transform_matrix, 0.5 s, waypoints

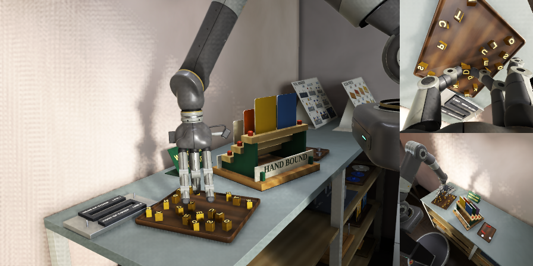R 551 -81 964, -3 6 -100, -32 95 7, 14, tips 0 -20 175, 30 103 174, 0 17 177, -30 106 171. Base. Camera 293 763 1297, 27 -94 -21, -96 -26 -5
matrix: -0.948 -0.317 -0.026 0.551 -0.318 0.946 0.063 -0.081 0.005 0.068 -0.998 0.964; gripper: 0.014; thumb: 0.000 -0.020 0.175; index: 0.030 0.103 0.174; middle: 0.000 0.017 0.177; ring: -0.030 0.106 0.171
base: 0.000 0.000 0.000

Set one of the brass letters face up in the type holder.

matrix: -0.778 0.624 0.076 0.667 0.628 0.773 0.087 -0.040 -0.004 0.116 -0.993 0.963; gripper: 0.000; thumb: 0.000 -0.012 0.172; index: 0.030 0.108 0.170; middle: 0.000 0.003 0.172; ring: -0.030 0.101 0.173
